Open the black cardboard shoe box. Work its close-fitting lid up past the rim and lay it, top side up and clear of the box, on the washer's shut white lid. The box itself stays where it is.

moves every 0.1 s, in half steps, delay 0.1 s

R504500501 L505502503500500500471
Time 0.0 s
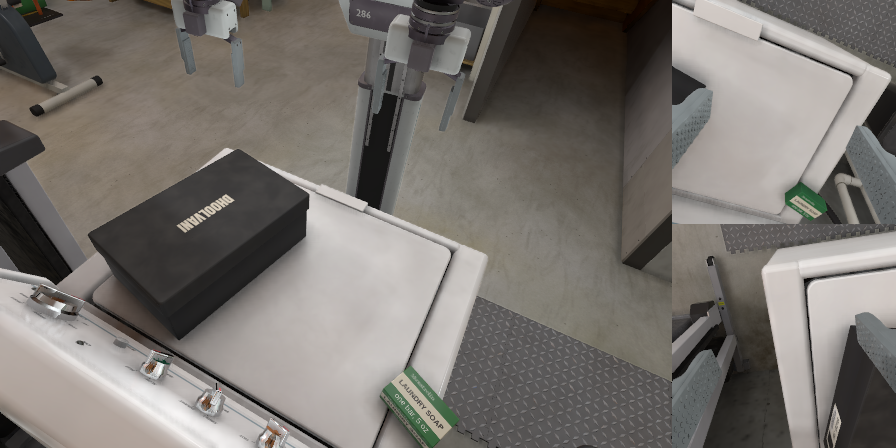C548 R446607449500600500594500465104e418520501 L539591399500600500594500465104e597510420

R501502496500496500500 L498506498500506502500
R498506486500490500500 L491514491499516506500e486502498
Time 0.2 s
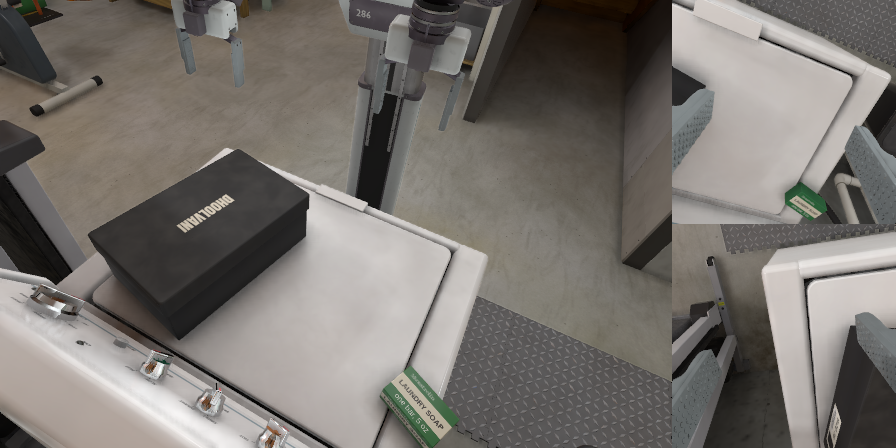C548 R446606449500600500594500466104e418520501 L539591399500600500594500465098e597510420

R495510479500484500500 L481522483499526508500e485506494
R494512473500480500500 L478526477498532510500e484514490
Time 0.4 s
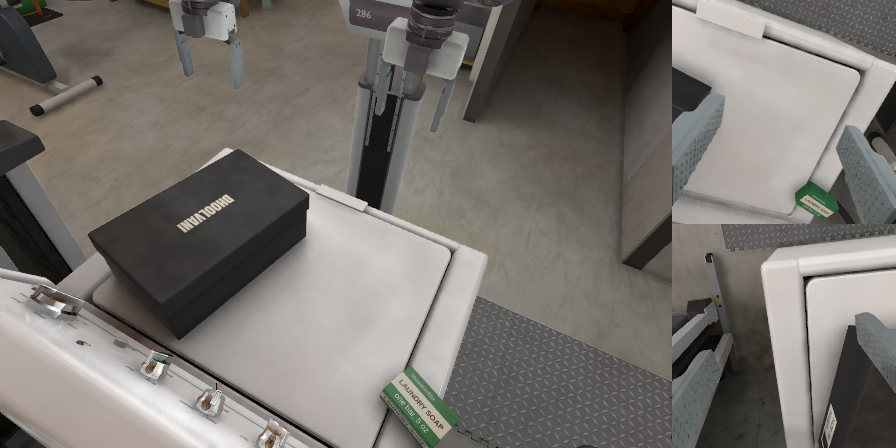C548 R445607447501600500596499471104e419520499 L537593397497600500590503456076e596510419

R491514469500478502500 L474530476498534512500
R491514469498478502500 L476532477496534513500
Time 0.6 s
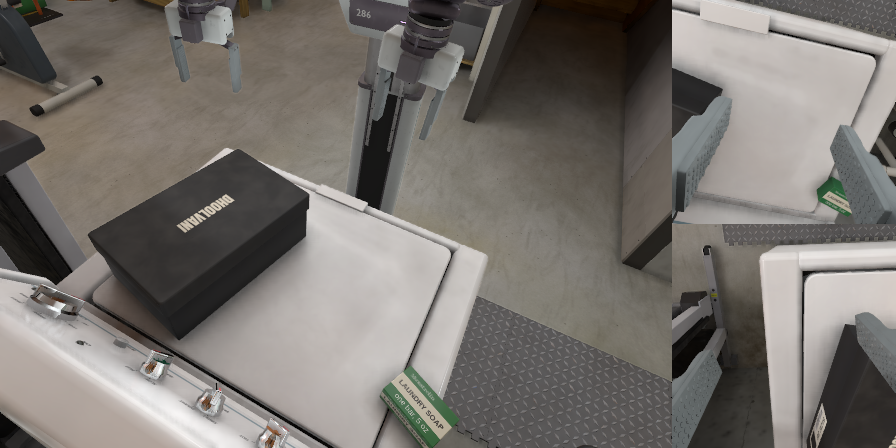C548 R444608444501600500597499477104e419520498 L534595395494600500585505448075e596511419

R492512471498478500500 L477530479496534511500
R494512475500478500500 L477530481496534511500
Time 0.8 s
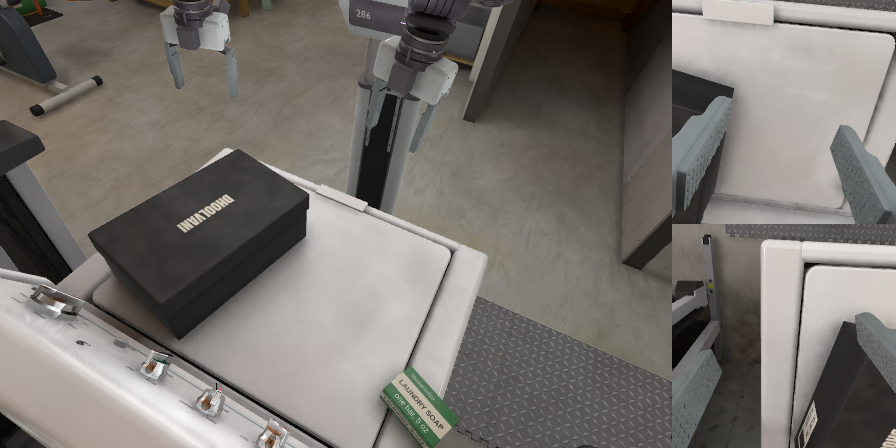C548 R443610440500600500599500485104e420521495 L531598392490599499578508438075e596514417

R494512475500478500500 L475528481494536511500
R494514473498478500500 L475530480494536513500
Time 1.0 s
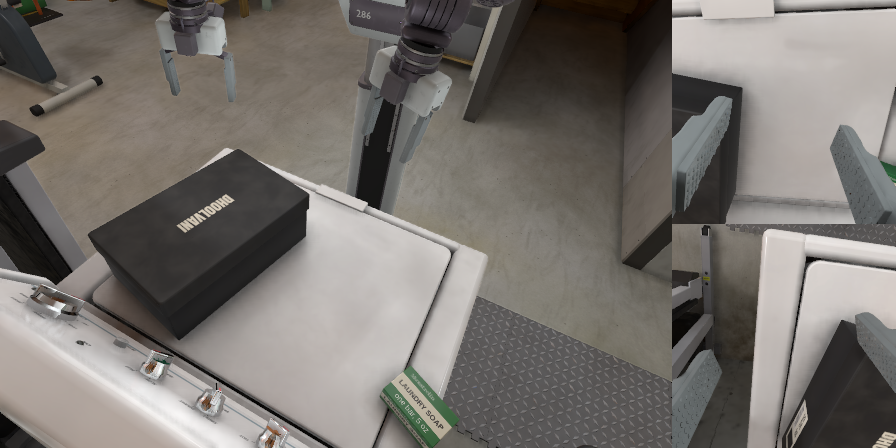C548 R442611437500600500600500493104e421522493 L528601390486599500569509428075e595516416

R494514473498478500500 L477530479494534511500
R494514473500478502500 L477530481492532511500
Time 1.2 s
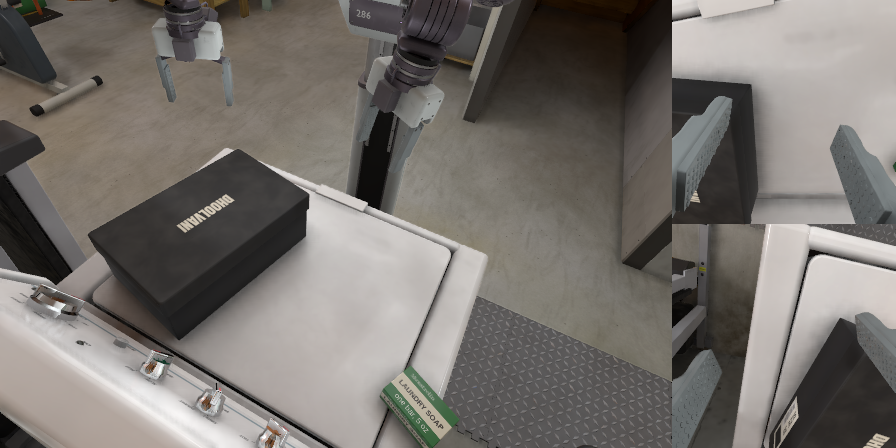C548 R441612434501600500600499501104e421522491 L526604388482598500559511420075e595518414

R494514473500476502500 L477530481490534512500e484518490
R494516473500476500500 L479532481492534511500
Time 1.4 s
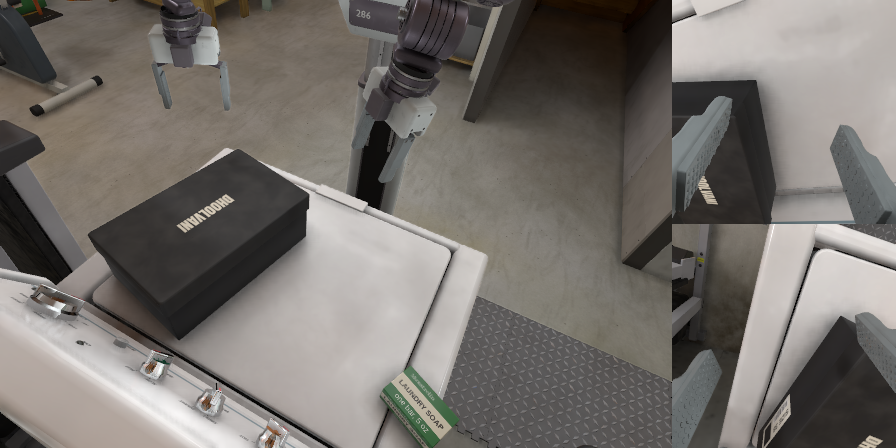C548 R440614431500600500600500509104e423523488 L523607386478598499548510413075e594521413

R496514474498478500500 L479530481490534512500
R494516477498480500500 L478530485490534512500
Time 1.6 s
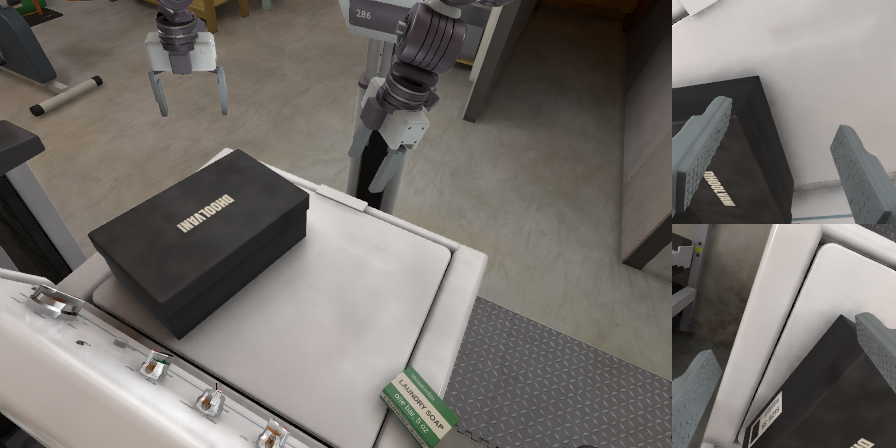C548 R439616427501600500598499520104e424524485 L520611383473596499534508406075e593524412

R494514477498478500500 L478530485490534512500
R494514477500478500500e525504462 L478532485488532512500
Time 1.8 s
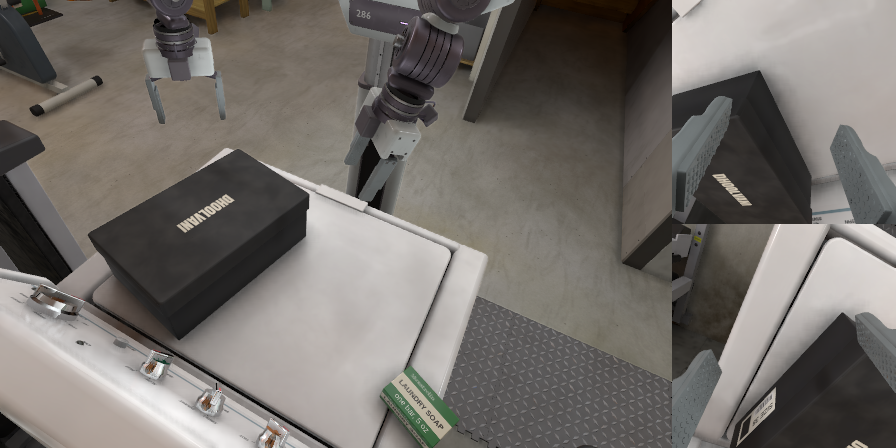C548 R438617425501600500596499528104e425525483 L517614381470595499521506402075e593526410

R496516476500478502500e529500461 L479532483488532512500
R498516476500478502500e523512462 L480530485488532512500
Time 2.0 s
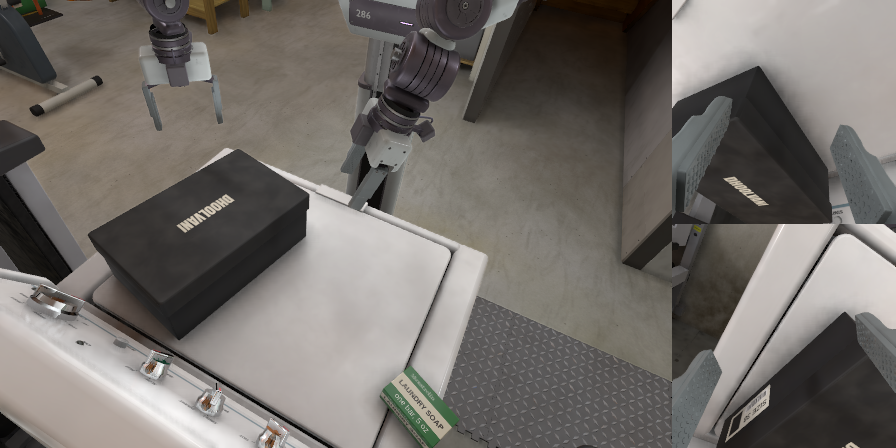C548 R437618423501600500594499533104e426525481 L515617379466594498513503401075e593528410

R498516476500478500500e517524463 L480532485486534512500
R497516478500478500500e515526465 L480532485485532510500
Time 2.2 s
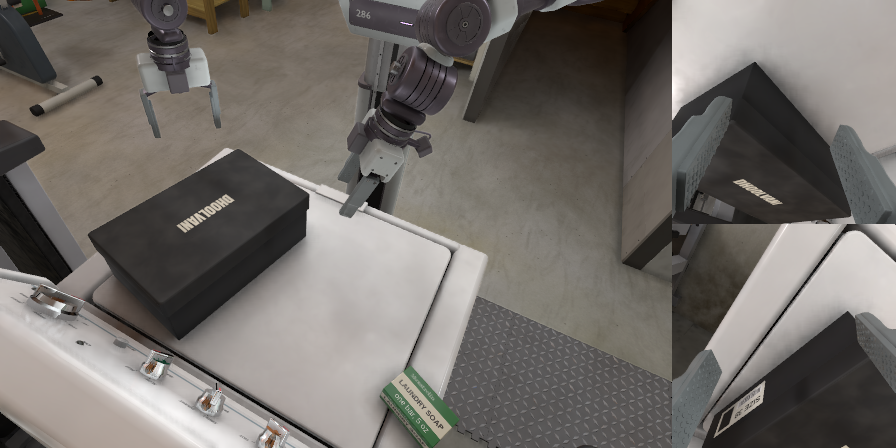C548 R437620420500600500591500541104e428525479 L512620377462593499501499400075e592530409

R497518478498478500500 L480532487483532511500
R497518480498478500500 L480530487483530511500
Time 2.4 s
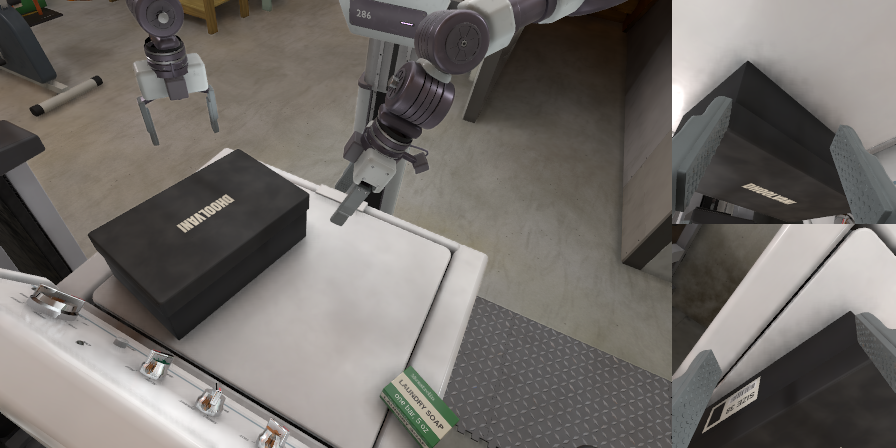C548 R436621417500600500588500548104e428528476 L510623375459591499489494401075e592533408

R497518480500478500500 L480532489483530511500
R497516480500478502500e523524464 L480532489483530511500
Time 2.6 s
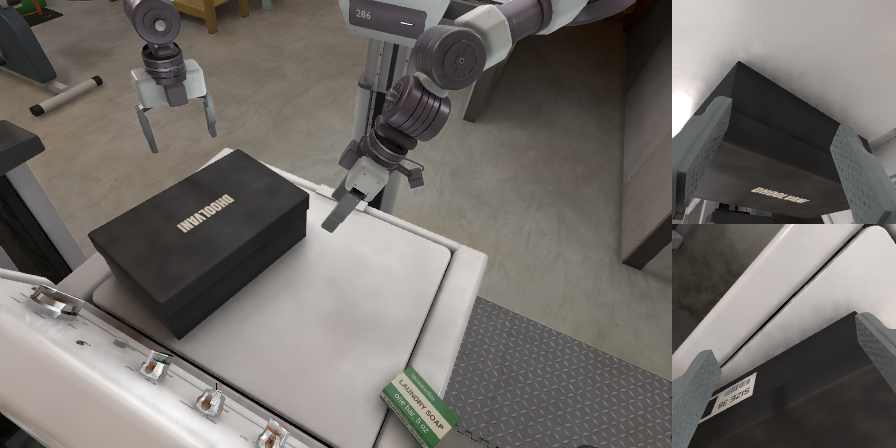C548 R435624414501600500582499557104e430530473 L507627373455589498476485404075e591537407

R499518480498478502500e521528465 L482532489484530513500
R499518480500478500500 L482534489482530513500
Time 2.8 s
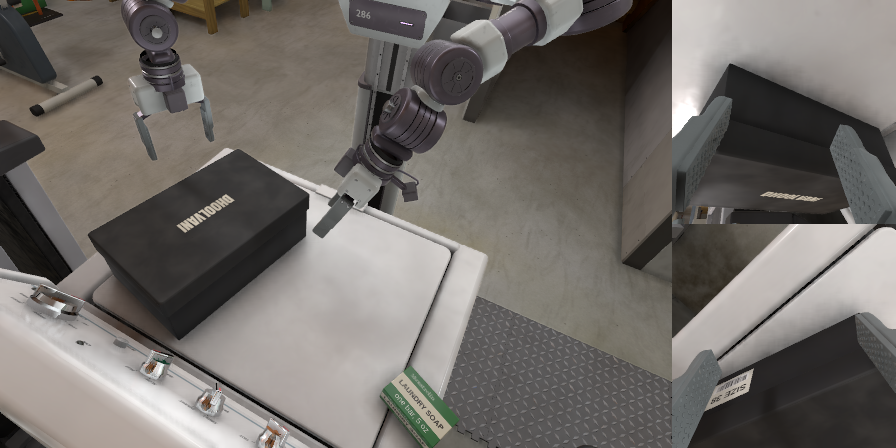C548 R435625412500600500578500563104e431532471 L505630372451587498466479408075e590540406

R499518482500478500500 L482532489481530511500e484552490
R499518482500478500500 L482532489479530511500
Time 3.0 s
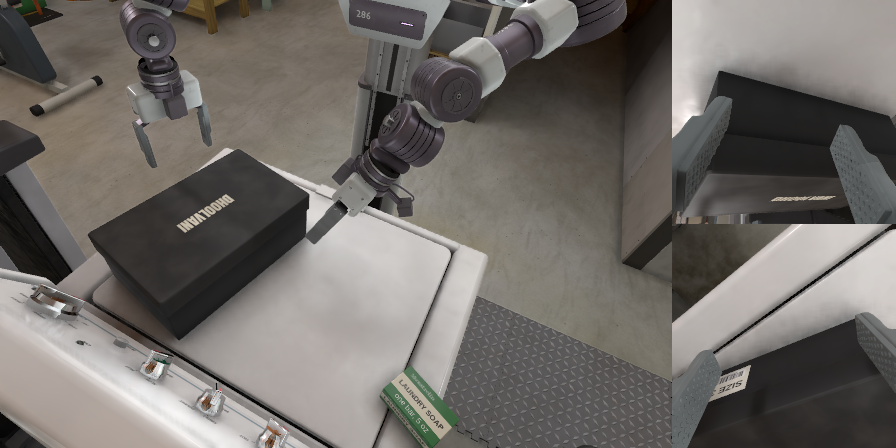C548 R434627409500600500572500569104e433534469 L502634371447585498457471414075e590545405

R500518486498480500500e523526466 L487530492481526509500
R500514488498484502500e520530471 L487524496485522508500
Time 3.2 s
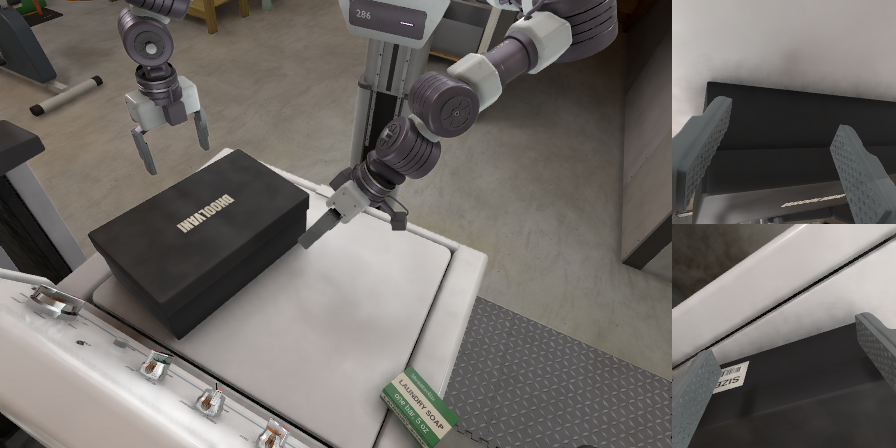C548 R434629407501600500568499573104e433534468 L501636369445583498451466420075e590547405

R499510496500490502500e519520477 L492516499491514505500
R502506502500496500500
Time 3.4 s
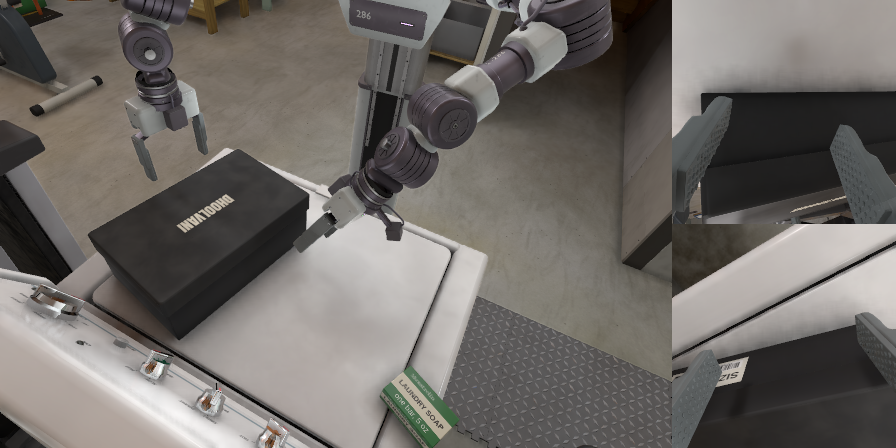C548 R434630406500600500563500577104e434537466 L499639369442582498446460426075e589550404

hold
R503500506 L503500504
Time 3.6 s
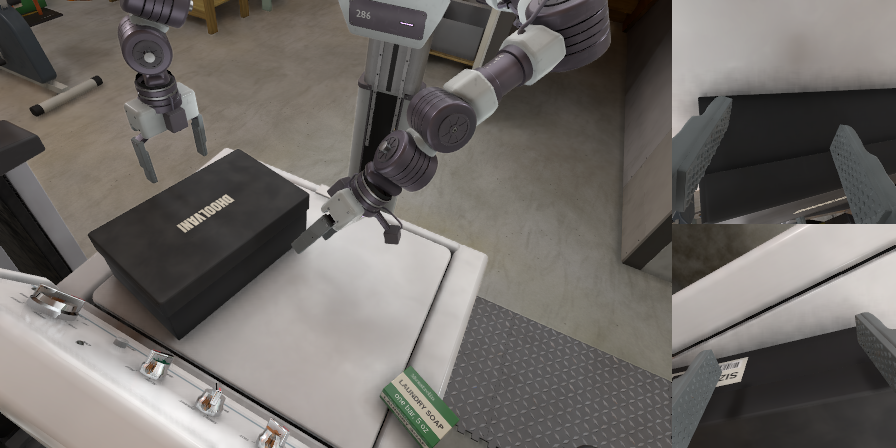C548 R434630406500600500563500578104e434537466 L499639369442582498446460426075e589550404

hold
R507500503 L499500506
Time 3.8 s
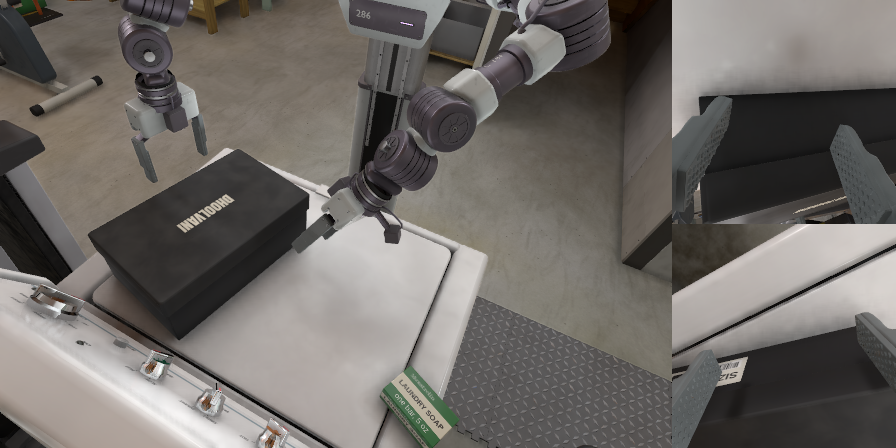C548 R434630406500600500563500578104e434537466 L499639369442582498446460426075e589550404

R522502497 L484498527498498500500
R537502490 L470496543498498502500
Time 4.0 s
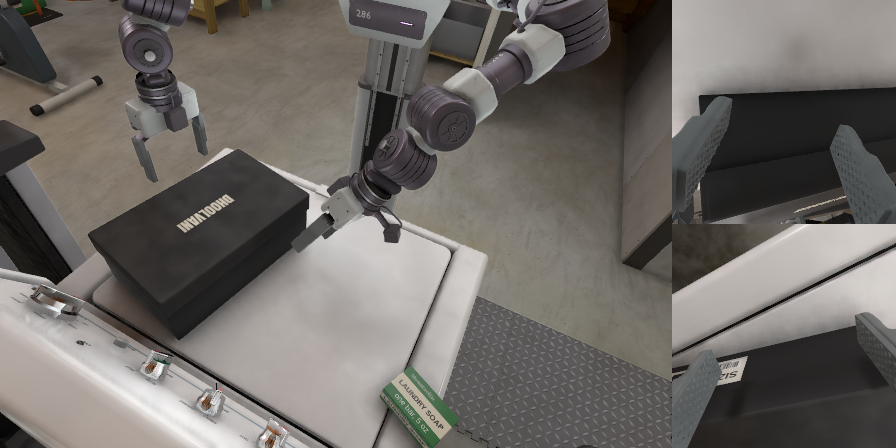C548 R435630405500600500563500577104e435537465 L498639370442582497446459426075e588550404

R540504486 L468498543
R534504485 L474504532
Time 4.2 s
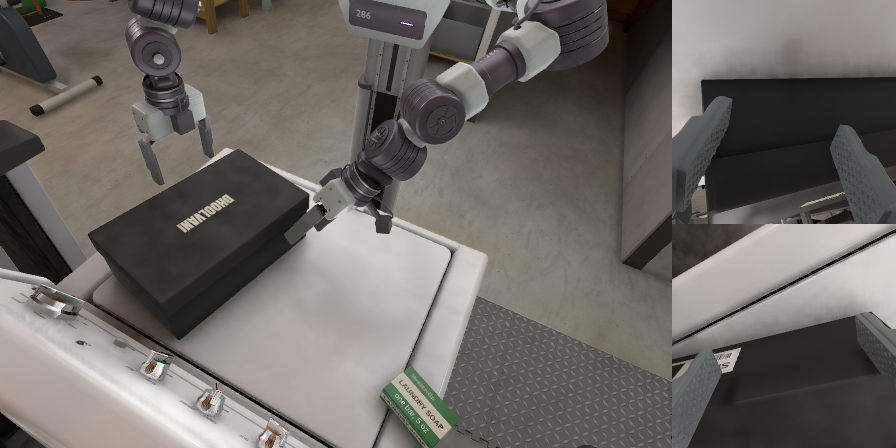C548 R439630403500600500563500577104e437537463 L494638375441581497447459426075e587550404

R526502486 L479504523
R521500491 L484500515498500500500
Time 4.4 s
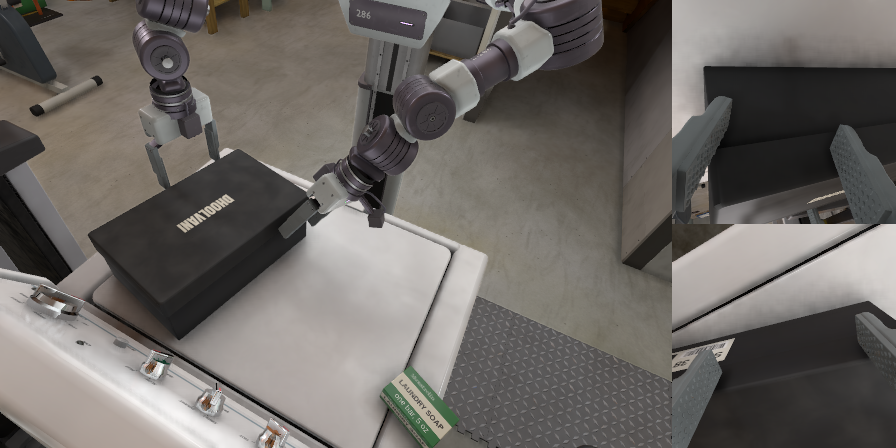C548 R441630402500600500563500577104e438538462 L492639377441581497447459426075e586550404

R512498498 L491496507491500505500
R510496499 L491494507486504512500
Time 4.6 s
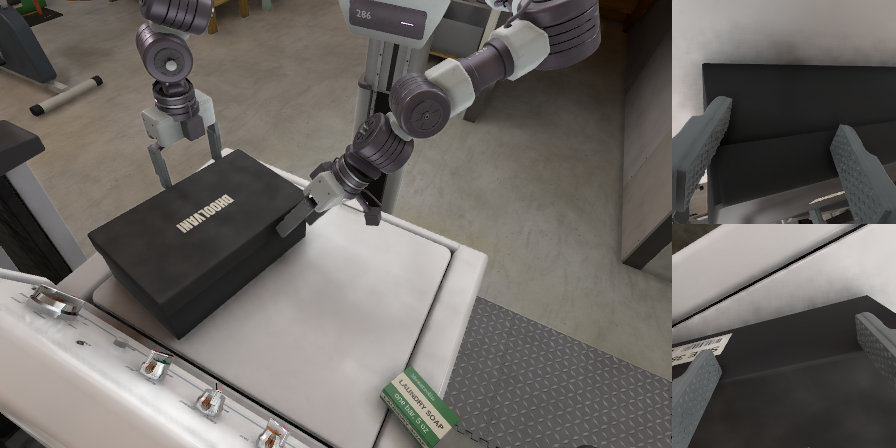C548 R442630401499600500563500577104e440538461 L492639377442581495448458426075e585550405

L491492505482504517500
R512496498498500498500 L491490505482506515500
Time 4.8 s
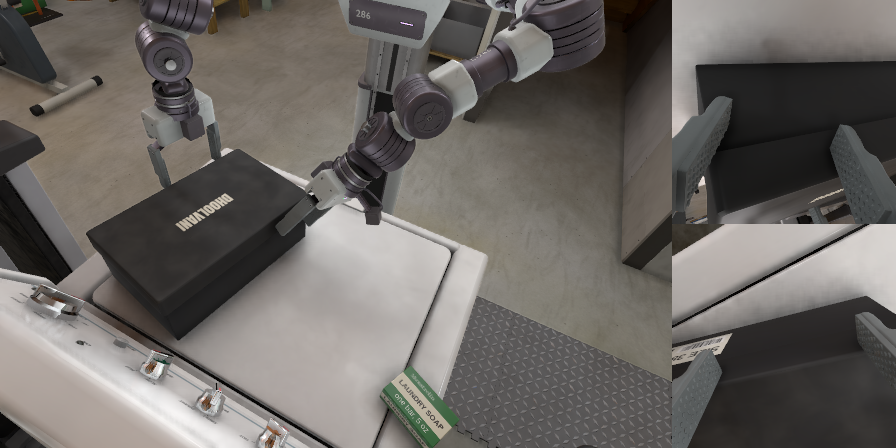C548 R442630401499600501563500578104e440538460 L491638376437577489450450429075e589551404

R512492498 L495488505487514506500
R512490498 L497490507493520495500
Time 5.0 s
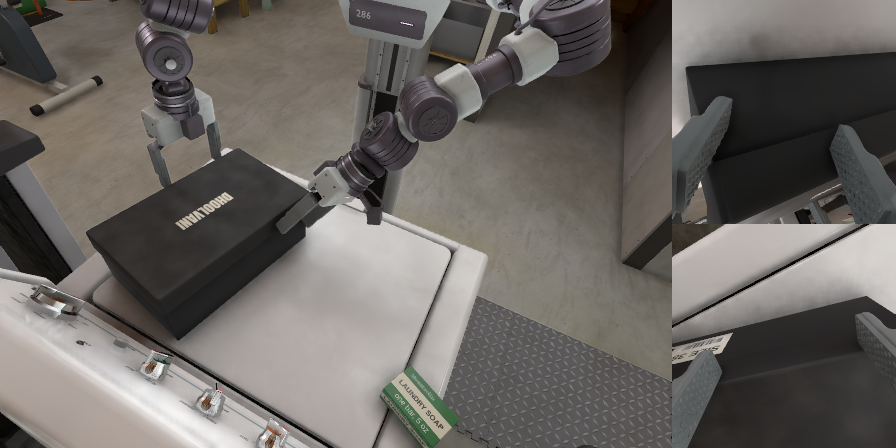C548 R442629401499600501563500578104e441537460 L491637376435575486450445433075e591552404

L495494509499518494500
L492496511
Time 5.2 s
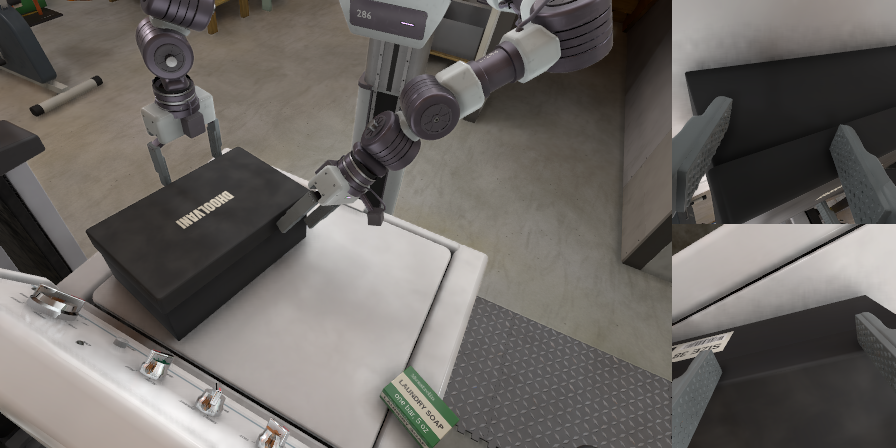C548 R442628401499600501563500578104e441537460 L492636375437577488446446436075e590551404

hold
R512500500498500498500
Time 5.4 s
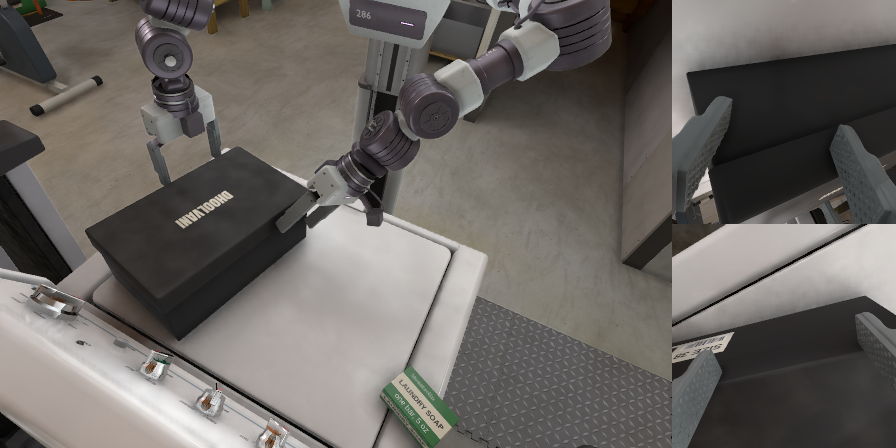C548 R442629401499600501563500578104e441537460 L492636375437577489445446436075e589550404

R512498500
hold
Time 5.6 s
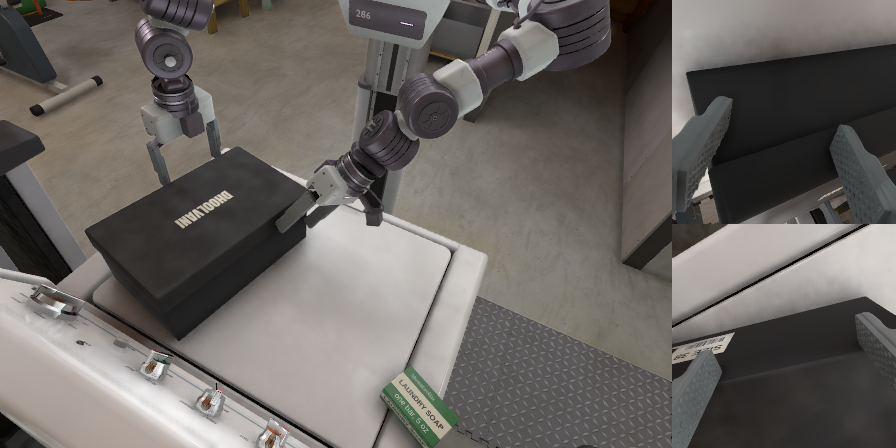C548 R442628401499600501563500578104e441537460 L492636375437577489445446436074e589550404

R512498498
R512490498 L494490511503508495500
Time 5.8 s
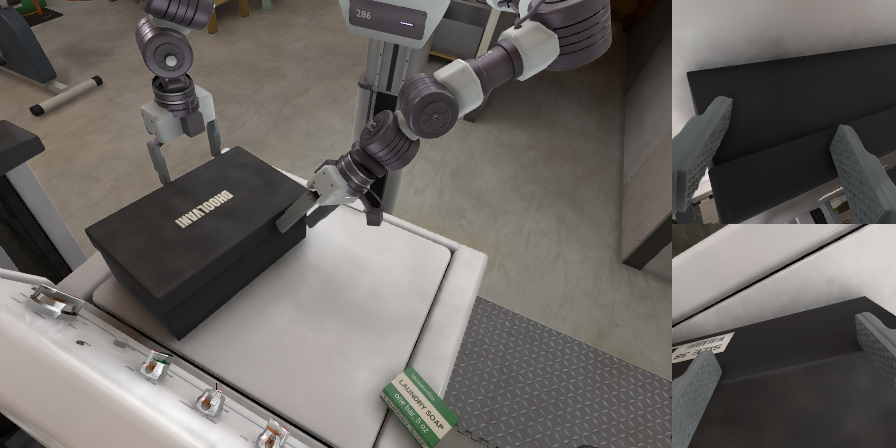C548 R442628401499600501563500578104e441537460 L492636375437577489445446436075e589550404

R512478498 L496480513509512491500
R510466499 L494466513510510488500
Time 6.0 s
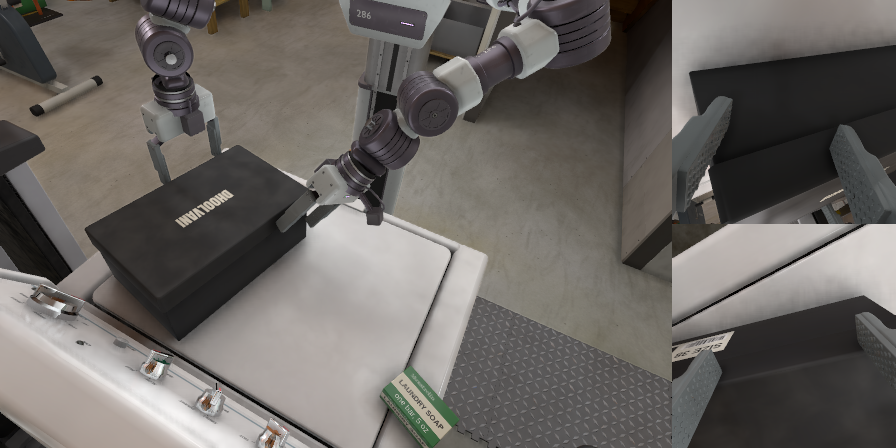C548 R442626401499600501563500578104e441536461 L492635375440580493441450436075e587548405

R510460499 L494456515511508490500e459466508
R512454500 L494446515511506494500e467464509
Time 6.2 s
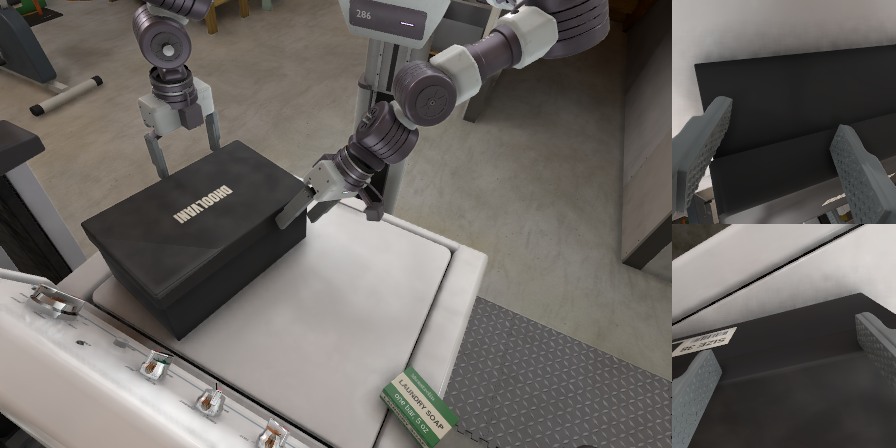C548 R442622401499600501563500578104e442533461 L492631376444582496439455435074e585544406

R512450500 L494444515510506497500e473466510
R512464500 L494462513
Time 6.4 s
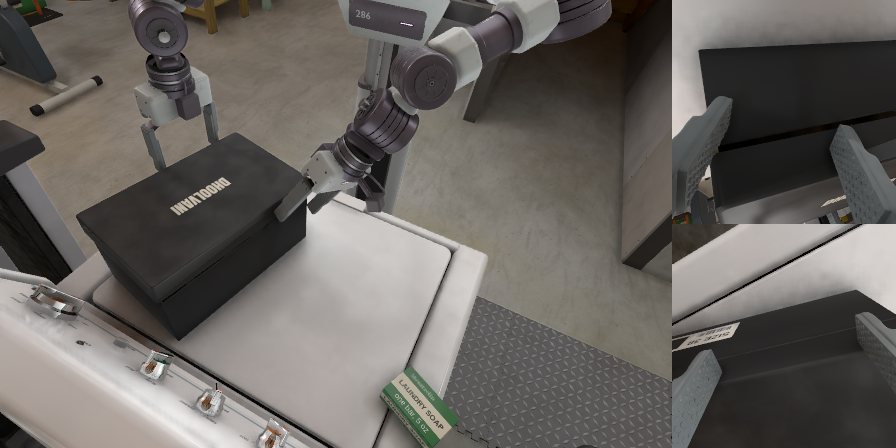C548 R442617401499600501563500578104e442530462 L492625376445584499438458433074e584539407

L494484513
L494496511
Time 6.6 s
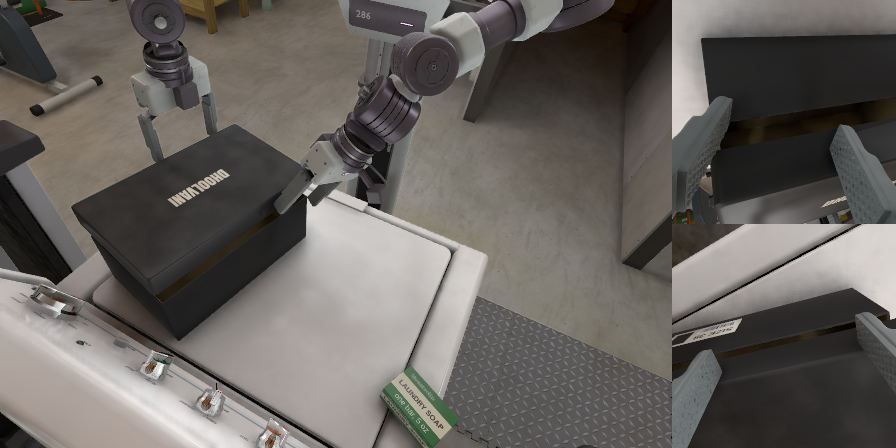C548 R442615401499600501563500578104e443529462 L492624376446584499438459433074e584538407

hold
hold
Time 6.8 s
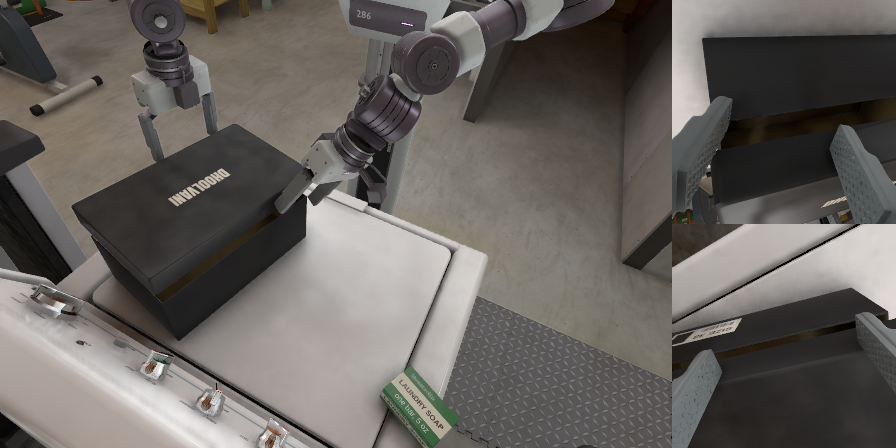C548 R442615401499600501563500578104e443529462 L492624376446584499438459433074e584538407

hold
hold
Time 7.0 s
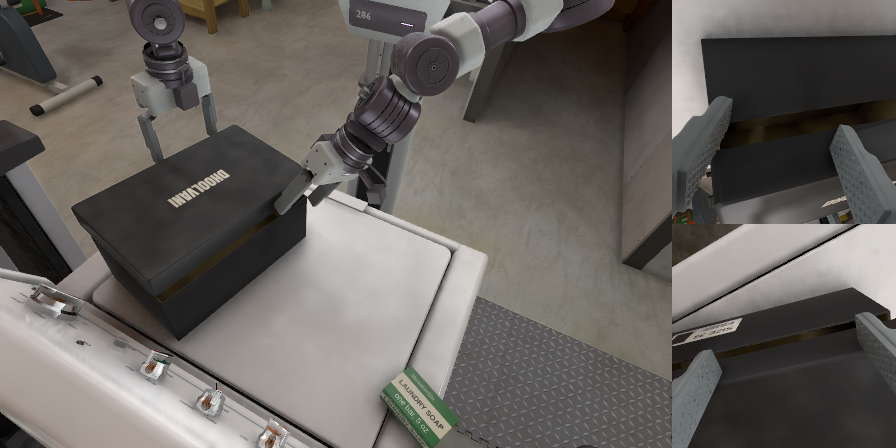C548 R442615401499600501563500578104e443529462 L492624376446584499438459433074e584538407

hold
R530500496 L511496506502506498500
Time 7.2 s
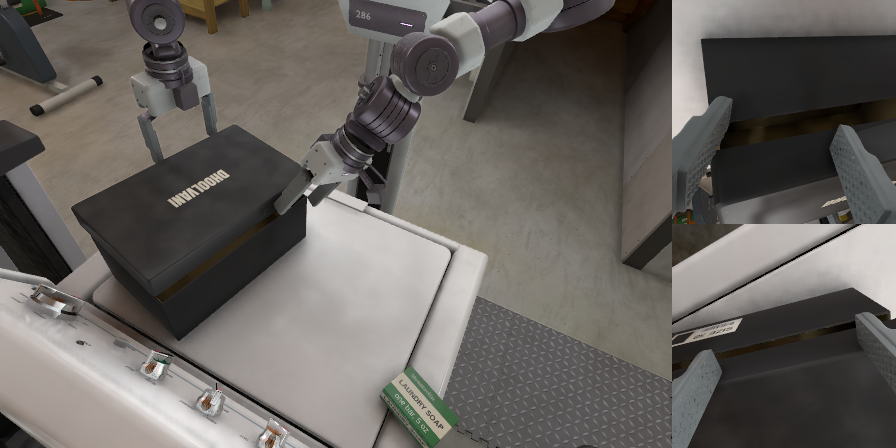C548 R442615401499600501563500578104e443529462 L492624376446584499438459433074e584538407

R551500486 L532494499503504495500
R579502476 L561494489505504493500
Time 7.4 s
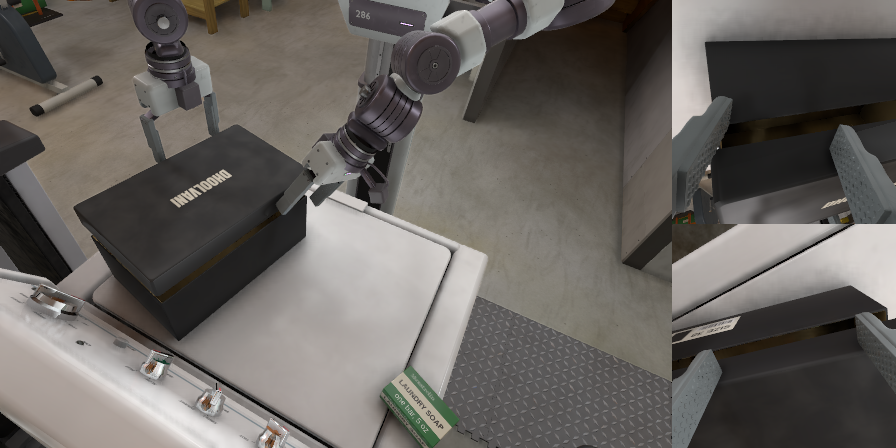C548 R445615400499600501563500578104e444529461 L496623375448585500437462433074e585537407

R601502469 L582494484507504491500e524500498
R614502465 L596494480508504489500e524500498
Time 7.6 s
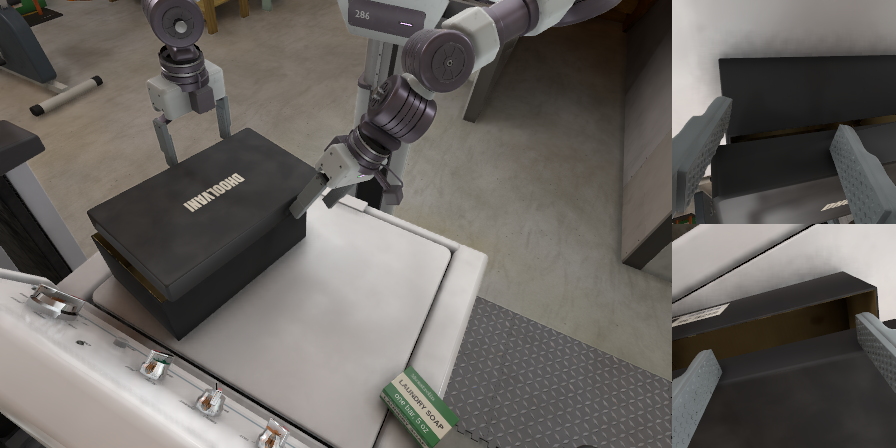C548 R453615397499600501563500577104e449530457 L504623372452588501436465431075e590536407

R616500465 L598492479508504489500e520502499
R612500467 L594492480506504489500e514502500
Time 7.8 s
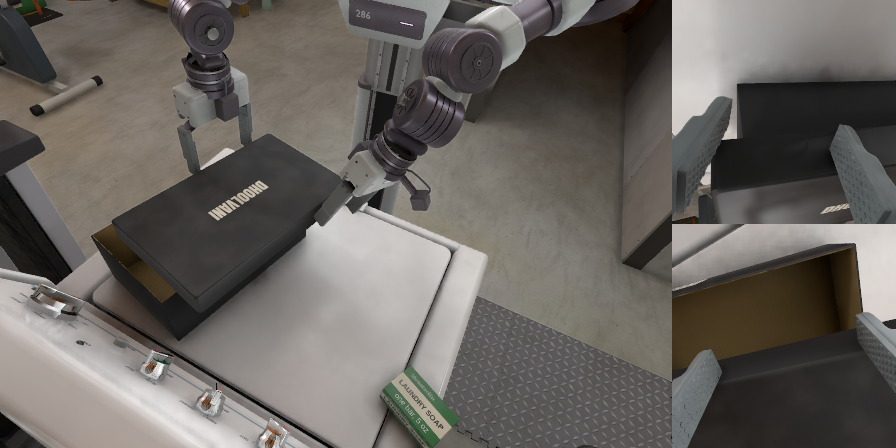C548 R462615394498600501563500577104e452530455 L512623370455589503435469430075e592536407

R609502470 L590492482506504489500e510500501
R607502470e604510462 L588492483508504487500e502504498
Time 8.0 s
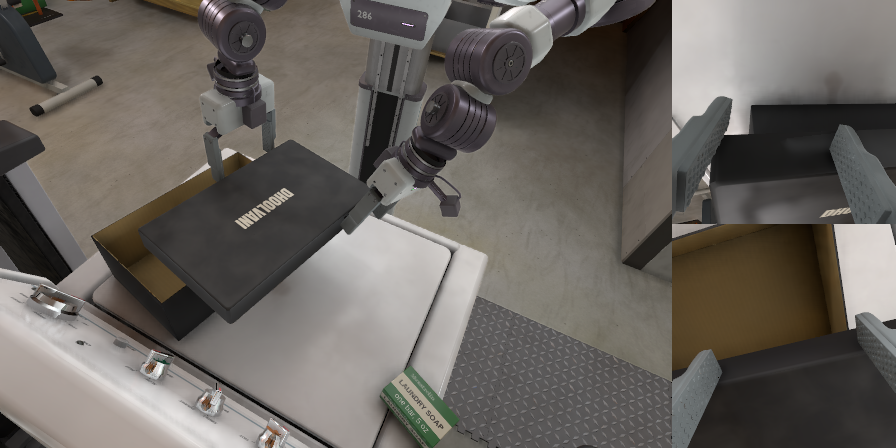C548 R475615390498600501563500578104e464531450 L526622365460592505434475429075e598535408

R605504472e612510465 L588494483508504487500e493510497
R607504470497500496500e619520468 L588496483508504489500e487514496
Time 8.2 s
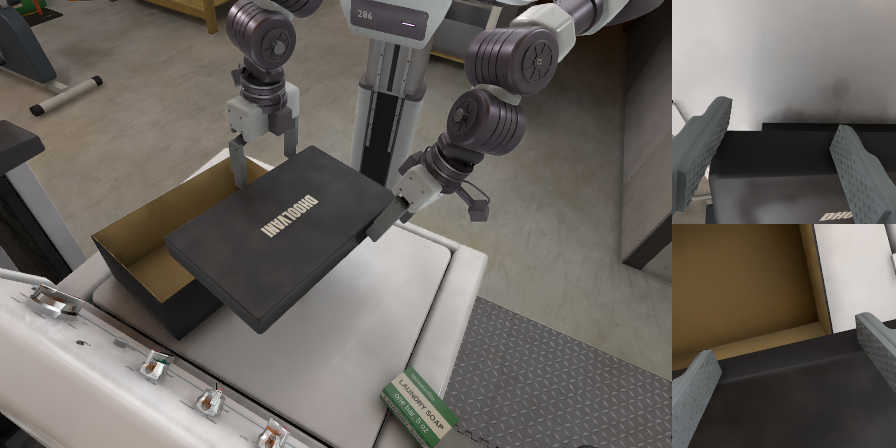C548 R485615387498600501563500577104e473531447 L536621362465593507433481428075e600535408

R605510472 L588502483506504489500e477516493
R601526473 L584518483506506489500e464528489
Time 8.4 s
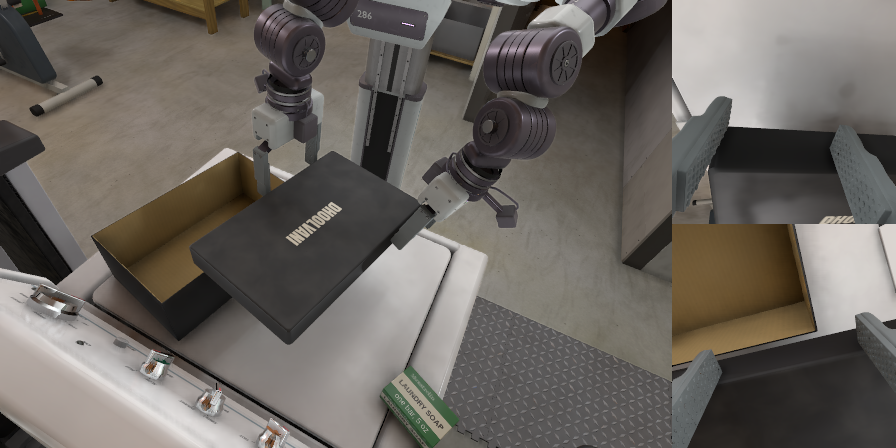C548 R494616384498600502563500577104e484533445 L546621359469595509433485427075e601536408

R590548479 L571542489508506489500e456540486
R559574487 L540568500507504491500e451552485
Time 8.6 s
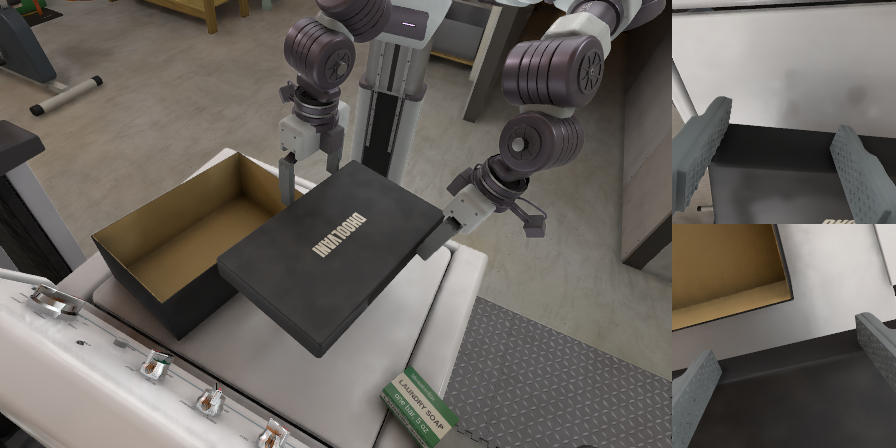C548 R503620381498600502563500577104e494538443 L555625356474596511432490427075e599539407

R528594498 L509590509505504495500e453574483
R507604503 L490600516504506497500e451584485
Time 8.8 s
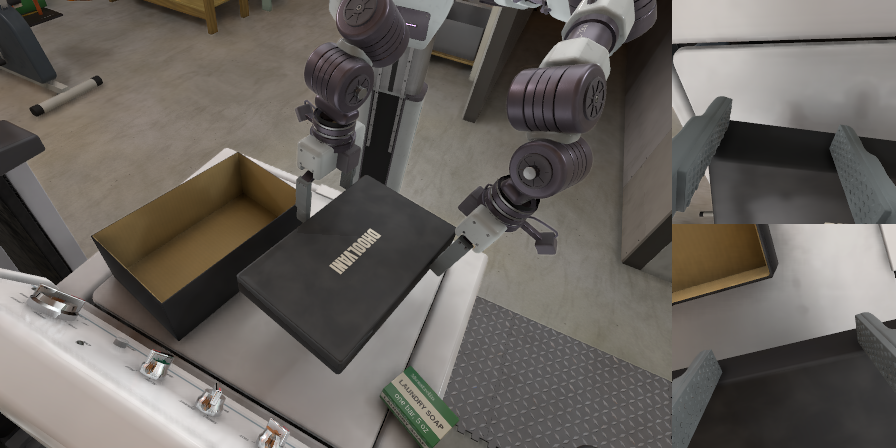C548 R507629379498600502563500577104e496545441 L558634355477596512432493427074e597545405

R503604506 L487600518
R505588507 L487584518502506502500
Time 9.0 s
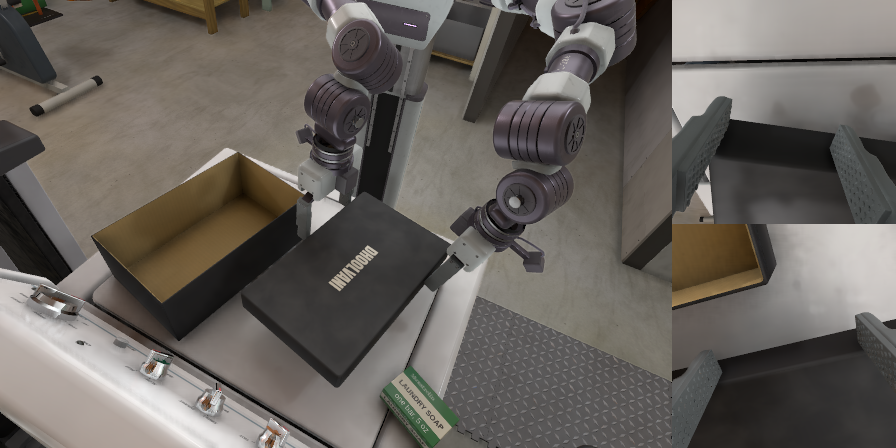C548 R506640379498600502563499578104e496552440 L558644355478597513432495427075e595553404

R509570509 L491570520
R511546508 L493546519
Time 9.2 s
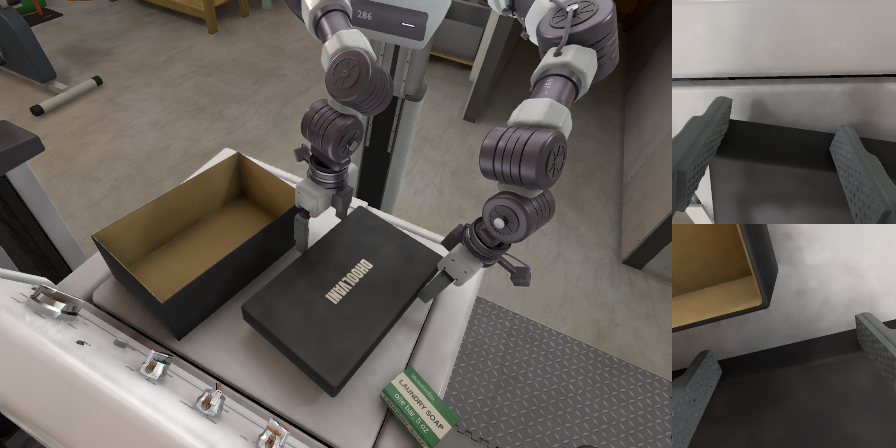C548 R506647379498600502563499578104e497557440 L557652355479597513432495427075e593558404

R511528508 L493528519
R509514509 L491514520
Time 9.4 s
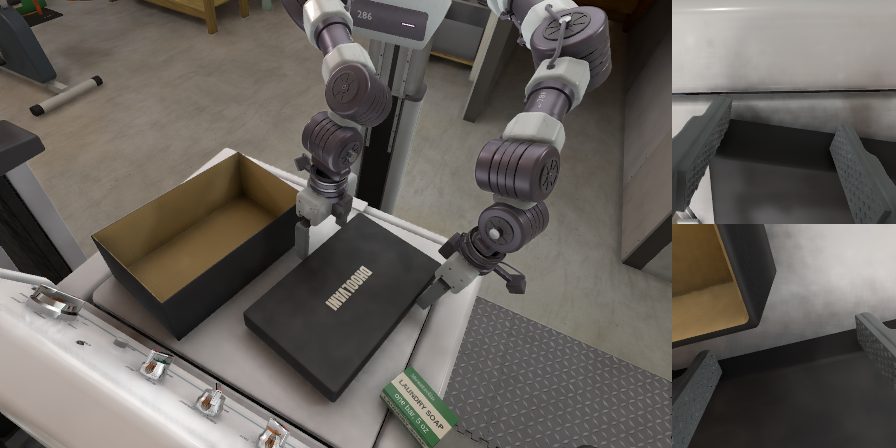C548 R506651379498600502563500578104e498560440 L558655355479597513432495427075e593560404

hold
hold
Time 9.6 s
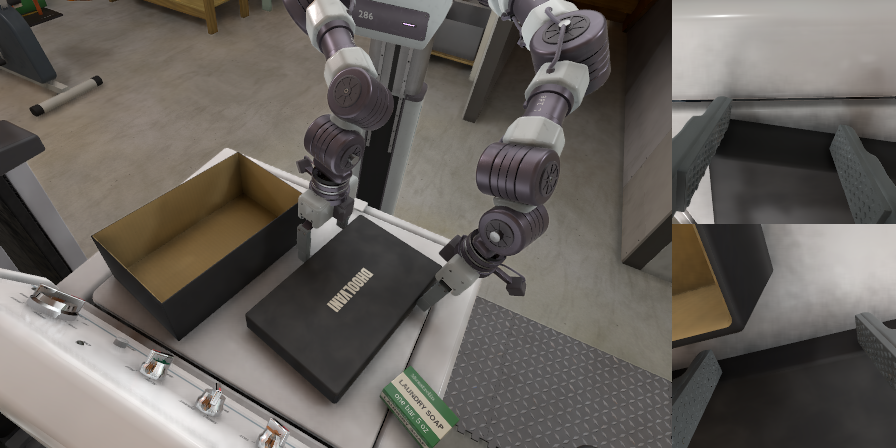C548 R507651379498600502563500578104e498560440 L558655355479597513432495427075e593560404

hold
R502500512 L498498510503506504504
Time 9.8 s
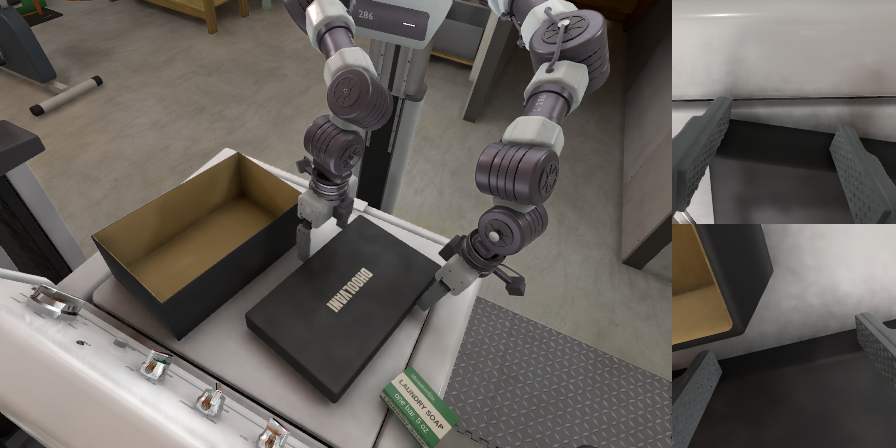C548 R506651379498600502563500578104e498560440 L558655355479597513432495427075e593560404

R500496514 L511494504503506504518
R500482516 L515482504
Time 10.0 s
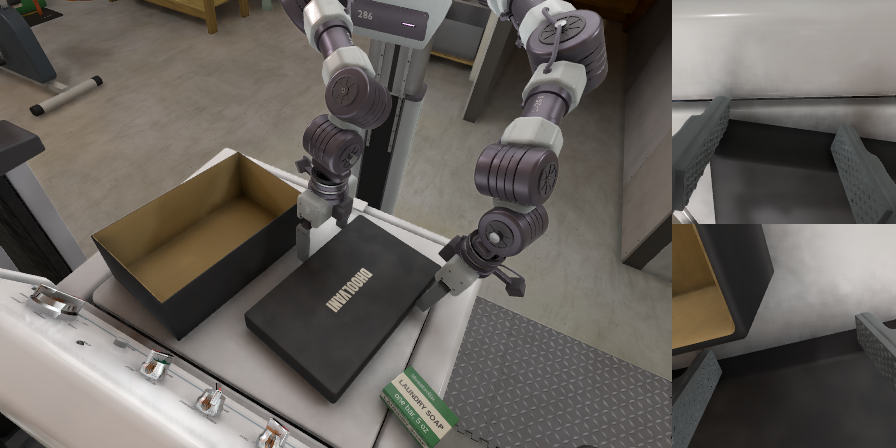C548 R507651379499600501563500578104e496559440 L559655355478597514431495428084e592561404

R501466520 L515466508500502502520
R504440524 L520442515
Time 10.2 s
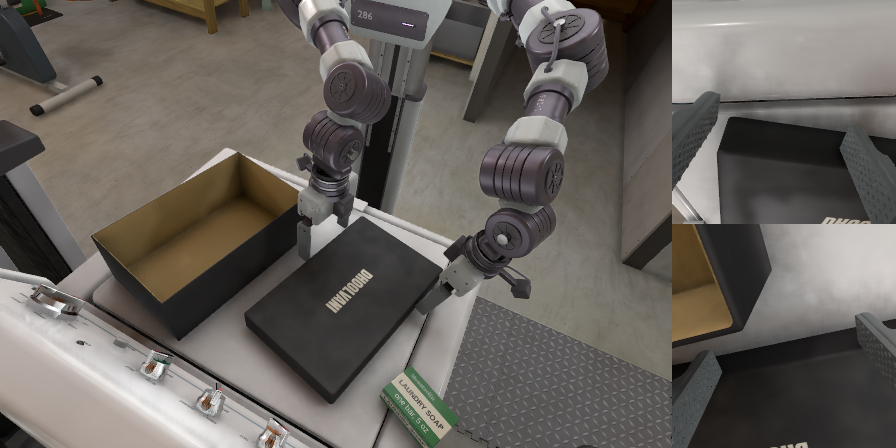C548 R507649380499600500563500577104e495558440 L560653354478597514430495429095e592560404

R506420527 L527420518
R508406529 L533408517
